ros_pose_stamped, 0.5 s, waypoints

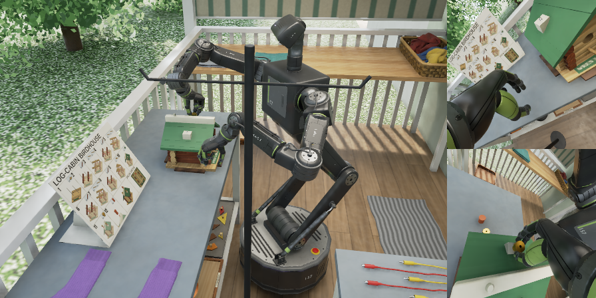R 431 -175 201, 1 1 -100, -87 -50 -1, 20, tips 14 28 124, 24 62 126, 6 63 125, -10 40 61, -21 40 55. L 463 133 131, 3 3 -100, -84 54 -1, 37, tips 15 -21 124, 24 -73 125, 7 -73 125, -10 -40 66, -21 -39 60. Base. Camera 881 1273 942, -32 -79 -53, -92 39 -3
right_pose: {position: {x: 0.4308, y: -0.1753, z: 0.2008}, orientation: {x: -0.865, y: 0.502, z: -0.003, w: 0.005}}
right_gripper: {position: 0.0197}
right_thumb: {thumb_x: 0.0139, thumb_y: 0.0282, thumb_z: 0.1244}
right_index: {index_x: 0.0243, index_y: 0.0625, index_z: 0.1257}
right_middle: {middle_x: 0.0064, middle_y: 0.0633, middle_z: 0.1246}
right_ring: {ring_x: -0.0101, ring_y: 0.0400, ring_z: 0.0614}
right_little: {little_x: -0.0208, little_y: 0.0401, little_z: 0.0553}
left_pose: {position: {x: 0.4629, y: 0.1332, z: 0.1309}, orientation: {x: -0.477, y: 0.879, z: 0.006, w: 0.018}}
left_gripper: {position: 0.0371}
left_thumb: {thumb_x: 0.0154, thumb_y: -0.0211, thumb_z: 0.1239}
left_index: {index_x: 0.0238, index_y: -0.0731, index_z: 0.1252}
left_middle: {middle_x: 0.0065, middle_y: -0.0733, middle_z: 0.1250}
left_ring: {ring_x: -0.0102, ring_y: -0.0404, ring_z: 0.0662}
left_little: {little_x: -0.0212, little_y: -0.0389, little_z: 0.0595}
base: {forward: 0.0000, left: 0.0000, turn_left: 0.000}

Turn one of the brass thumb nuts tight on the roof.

right_pose: {position: {x: 0.4305, y: -0.1746, z: 0.2015}, orientation: {x: -0.493, y: 0.870, z: -0.002, w: 0.001}}
right_gripper: {position: 0.0048}
right_thumb: {thumb_x: 0.0173, thumb_y: 0.0482, thumb_z: 0.1183}
right_index: {index_x: 0.0225, index_y: 0.0523, index_z: 0.1226}
right_middle: {middle_x: 0.0063, middle_y: 0.0573, middle_z: 0.1226}
right_ring: {ring_x: -0.0100, ring_y: 0.0410, ring_z: 0.0578}
right_little: {little_x: -0.0214, little_y: 0.0410, little_z: 0.0514}
left_pose: {position: {x: 0.4629, y: 0.1329, z: 0.1308}, orientation: {x: -0.477, y: 0.879, z: 0.005, w: 0.018}}
left_index: {index_x: 0.0238, index_y: -0.0733, index_z: 0.1251}
left_ring: {ring_x: -0.0103, ring_y: -0.0404, ring_z: 0.0654}
left_little: {little_x: -0.0208, little_y: -0.0388, little_z: 0.0596}
base: {forward: 0.0001, left: 0.0001, turn_left: 0.000}
